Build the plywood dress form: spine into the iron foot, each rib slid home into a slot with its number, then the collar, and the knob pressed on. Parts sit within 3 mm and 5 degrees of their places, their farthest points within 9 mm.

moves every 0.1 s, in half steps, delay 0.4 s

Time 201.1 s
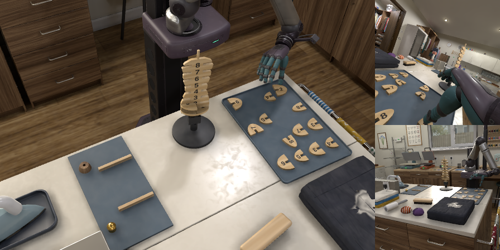C549 R579746510483576437448439440096t515488623i521606624m504606625r487607622l472604602e556649552

R524522506550480558500
R524524506550478558500
R523526507553478558500
R523530507551476557500
R522534509551476554500
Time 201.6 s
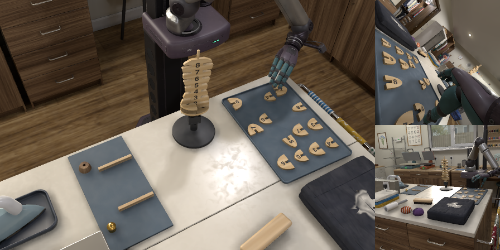C549 R584750512456580460481448417096t515488623i521606624m504606625r487607622l472604602e557652548

R517538508546478547500
R513540506539482540500
R509538505528486528500
R504532504519492517500
R500522503
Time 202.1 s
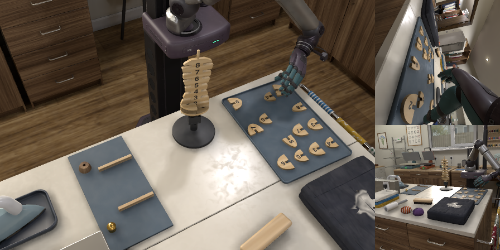C549 R588755514432570477509477403096t515488623i521606624m504606625r487607622l472604602e559658543

R499512501504498504500
hold
hold
hold
hold
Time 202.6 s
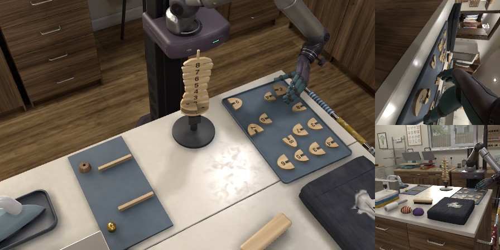C549 R590762515421559483520499402096t515488623i521606624m504606625r487607622l472604602e563664539

Ri499500500m500493500r501498500
Ri497500500m500473495r500479500l500492504
Ri495500500m501445472r501451488l503463506
Rm502449455r502440458l507440486
Rm501472462r502461449l506448457
Ri498500500m501493478r502485464l505477454
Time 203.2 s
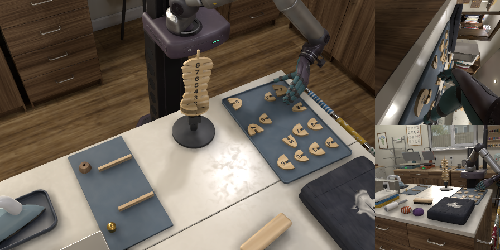C549 R590762515421559483521500402096t515488623i521606624m504601625r487605622l472604602e563665539

Rm501498493r501498487l500497474
Rm500499495r500500498l500501492
R497498503t499510502i499495502r500501496l500500497
R499492510t500516501i500488501
R501486520i500489501r500500497
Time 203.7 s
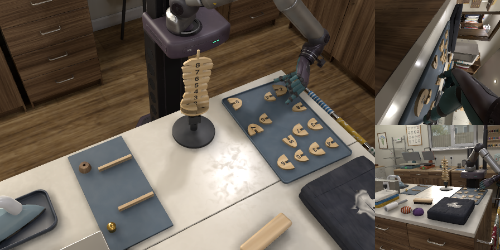C549 R590762515421559483521500402072t516488623i516606624m506544578r490540571l479539564e563665539

R508480536t500510500i500488500
R510478549t500512500i500487500
R508490545t500514500i500487500
R506504532t500512500i500488500
R501512517500502500500t500510500i500488500
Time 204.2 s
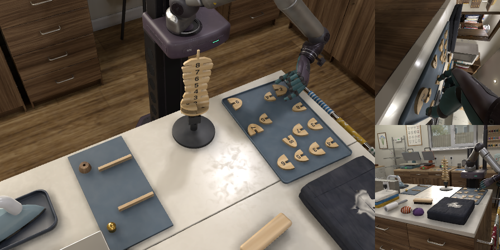C549 R590761516421559483521500402050t516504624i515593625m506543574r490540567l479539559e563665540

Rt500508500i500488500
Rt500509500i500488500
Rt500509500i500495500
Rt500504500i500495500
Rt500500499i500498500
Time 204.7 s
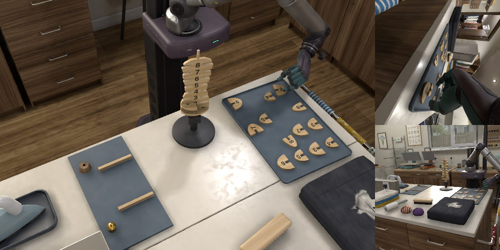C549 R592761523421559483520500402022t515521625i515573625m506543574r490540566l479539559e565665543

Rt500509497i501489497m500500499r500500498l500500499
R497506500t500507498i501493498m500501500r500500499l501500500
R499512501t501515496i502486495m500500498r500500497l501501498
R499522501t502520492i503482492m500500497r500500497l501500497
R499526499t500492502i499508502m500500501r500500501l500500501
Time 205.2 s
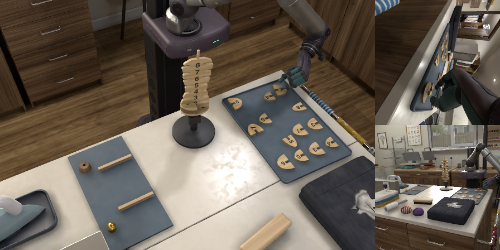C549 R592761523421559484520500402010t515529624i515564626m506543574r490540566l479539559e565665543

R500524492t499490504i498511504l500500502
R505516483t499491503l500500502
R509508475l500500501
R508502473
R507492474
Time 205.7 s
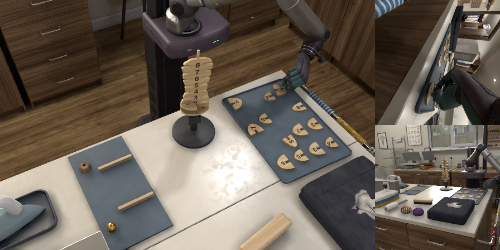C549 R592765523420558484520500402000t516537622i516555623m506544573r490540565l479539558e566667542

R505482480
R501474487i500502500
R500470494i500501500
R497476500
hold
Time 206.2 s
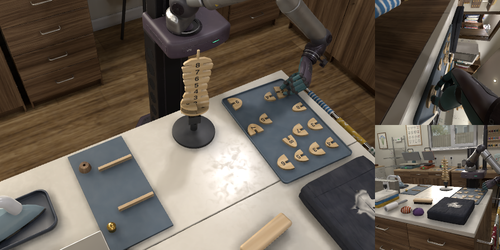C549 R594765519420558484520500402006t515531624i515562626m506544574r490540566l479539559e567669541

hold
hold
hold
R492496503t500494500i499506500
R485494505499500499500t500482500i499518500
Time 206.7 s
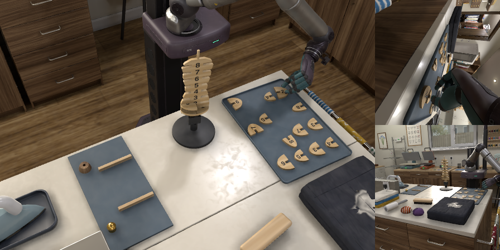C549 R594761517421559484520500402007t515531624i515562626m506544574r490540566l479539559e565667541

R476492508t501474500i500526500
R472494507t500480500
R478504507
R485512505
hold
R494508500501500501500
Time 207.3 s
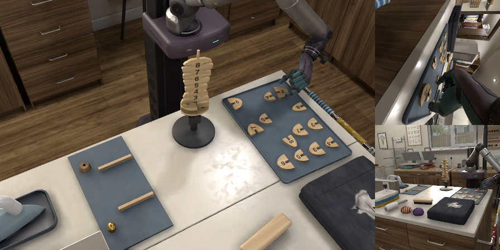C549 R592761518421559484520499402038t515511625i515584626m506544574r490540566l479539559e564665541

hold
hold
hold
hold
R499504501
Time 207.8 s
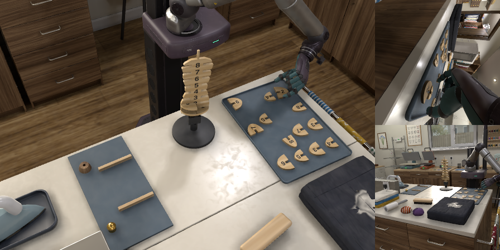C549 R590762519421559484520499402047t515504624i515589626m506544574r490540566l479539559e564665541

R497512503
R496522502
R495530503
R495530503
R495526503
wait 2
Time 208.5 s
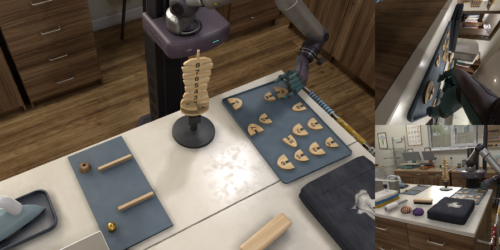C549 R590764519421559484520500402047t515504624i515589626m506544574r490540566l479539559e565666540

Rt501500500
R497504500t502504500i501495500
hold
Rt502505500
R496504502501498499500t502505500i501494500
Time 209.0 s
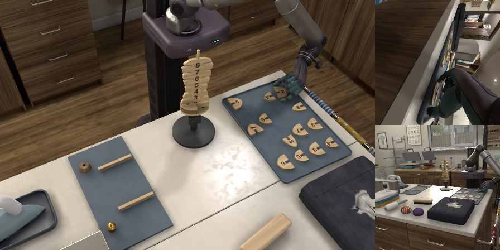C549 R590768519421558484520500402047t513504624i514590625m506544574r490540566l479539559e566669540

hold
Rt503505500i502494500
R496502502i502494500
Rt503505501i502493501
hold
Rt503500500
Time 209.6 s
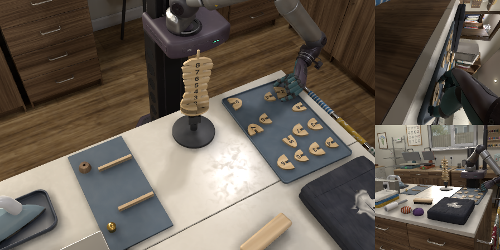C549 R590768519421559483521500402042t512508624i513586625m506544574r490540566l479539559e566669540

Rt503498500
hold
hold
hold
Ri502495500
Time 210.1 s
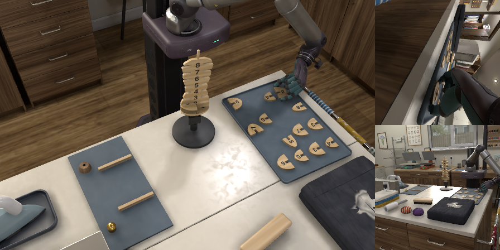C549 R590768519421559483521500402039t512510624i513584625m506544574r490540566l479539559e566669540

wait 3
Rt503503500i502496500
Rt503508500i502492500m500500498r500500498l500500498
Rt503512499i502488499m500500497r500500497l501500497
Rm500500497r500500497
Rt503511499i502486499m500500497r500500497l501501497
Rt503511499m500500497r500500497
Rt503512499m500500497r500500497l500500498
Rm500500497r500500497l500500498
hold
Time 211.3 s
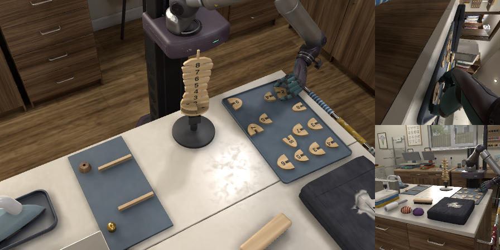C549 R590768519421559483521500402036t512512624i513582625m506544571r490540563l479539557e566669540

R496502502m500500497r500501497l500501498
R496494502
R496484502m500500497l500501498
R491468498
R487454491t501512499m500501498r500501499l500501499
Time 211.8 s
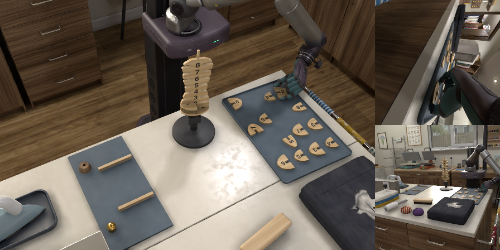C549 R590768519421559483521500402035t512512624i513581625m506544567r490540559l479540553e566669540

R468442476
R448438459500502500500
R424432438501502501500t500512499i502487499r499502499
R405428423
R390426412500502503500
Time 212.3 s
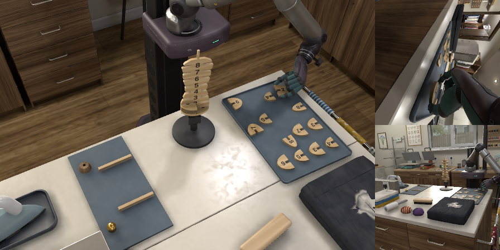C549 R589764518421559483521500402036t514512624i514581625m506545563r490541556l478542551e564666540

R382428407500502503500
R377432406502502504500
R375436406502502504500
R373438408502502504500
R372442409502502504500
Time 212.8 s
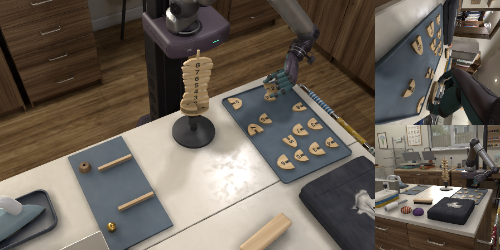C549 R573751506420559484520501402036t514512624i515581626m506545562r490543555l478542551e551653536

R369446412500504506500
R371450419
R380460433
R394470448500502503500
R417482466
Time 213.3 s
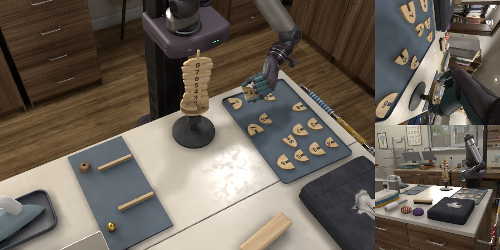C549 R550739488419557486519503402036t514512624i515581626m506545562r490543555l478542551e531640536

R441490479
R465494491500500500500
hold
hold
hold
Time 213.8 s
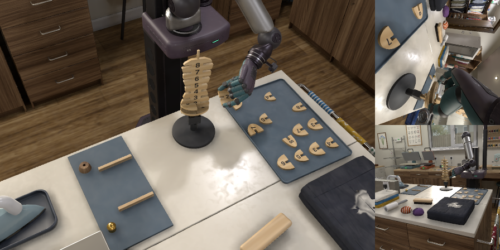C549 R530733476417555488517503401036t514512624i515581626m506545562r490543555l478542551e518633540

hold
R489500501
R479500500497500500500
R470500497
R469500496496500499500
R471500496
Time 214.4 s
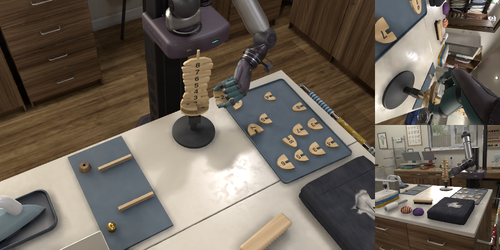C549 R527732476417555488517503401036t514512624i515581626m506545562r490543555l478542551e516632541

R473498497500500497500
R477496498501500496500
R481494497501500493500
hold
hold
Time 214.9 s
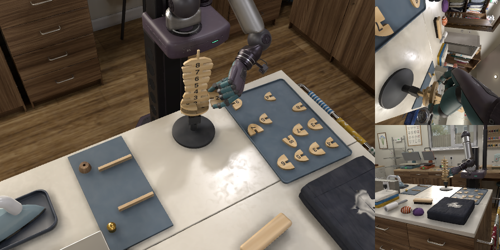C549 R522732475417555487517501401036t514512624i515581626m506545562r490543555l478542551e515631541

hold
hold
hold
R494502500499500510500
R497502500497500519500
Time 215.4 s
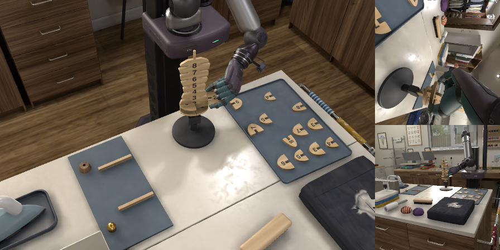C549 R520732474419558487517502401036t514512624i515580626m506545562r490543555l478542551e512630543

R497504500497500519500
Rt500509499i500491499
Rt500503500i500497500
Rt500499500i500501500
Rt500497500i500503500
Rt500495500i500505500
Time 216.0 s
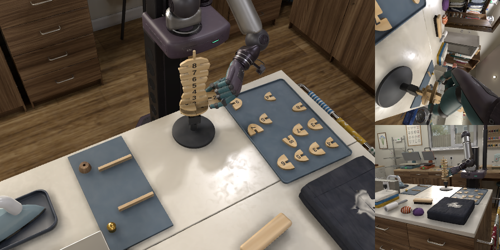C549 R520732474417553487517502401036t514512624i515580626m506545562r490543555l478542551e514632541

Rt500493500i500509500m500499505r500498504l500498504
Rt501495500i500506500m500499506l500499503
Rt501498500m500500507r500498507l501498506
Rm500500506r500500504l501500503
Rm500500505r500500502l500500503
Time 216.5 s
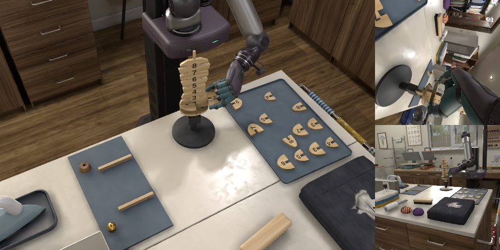C549 R520732474415550486517502401040t514509624i515583626m506545562r490543555l478542551e515632540

R500498503t500494500i500506500r500500502l500500502
R509498505t500484499i500516498m500500502
R520496507r500500502
R542496510r500500502l501500501
R559494515500498500500
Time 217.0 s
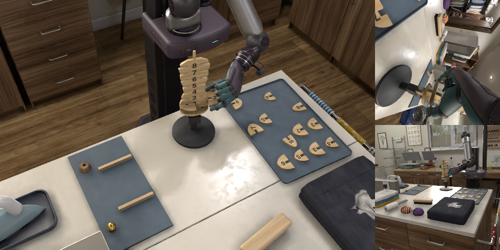C549 R520732474415550486517502401048t515503624i515590626m506544572r490541563l478540557e515632540

R560492517494490500500
R553490516489480501500l500499501
R535486515483464498500
R519480515478450494500
R501472514478436491500
